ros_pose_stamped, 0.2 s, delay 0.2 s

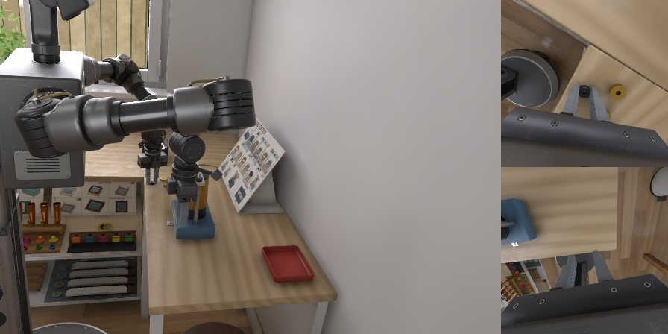R 380 -181 961, 0 0 -100, 1 -100 0, 32. L 376 425 774, 0 0 -100, 98 19 0, 20. Base. Camera 161 -1164 1556, 35 85 -39, 94 -32 13
right_pose: {position: {x: 0.3799, y: -0.1806, z: 0.9614}, orientation: {x: 1.000, y: 0.004, z: 0.000, w: 0.001}}
right_gripper: {position: 0.0318}
left_pose: {position: {x: 0.3763, y: 0.4249, z: 0.7735}, orientation: {x: -0.636, y: -0.771, z: 0.000, w: 0.000}}
left_gripper: {position: 0.0199}
base: {forward: 0.0000, left: 0.0000, turn_left: 0.000}

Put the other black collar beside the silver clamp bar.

right_pose: {position: {x: 0.3800, y: -0.1806, z: 0.9614}, orientation: {x: 1.000, y: 0.004, z: 0.000, w: 0.000}}
left_pose: {position: {x: 0.3786, y: 0.4204, z: 0.7999}, orientation: {x: -0.636, y: -0.771, z: 0.000, w: 0.000}}
left_gripper: {position: 0.0110}
base: {forward: -0.0001, left: 0.0000, turn_left: 0.000}
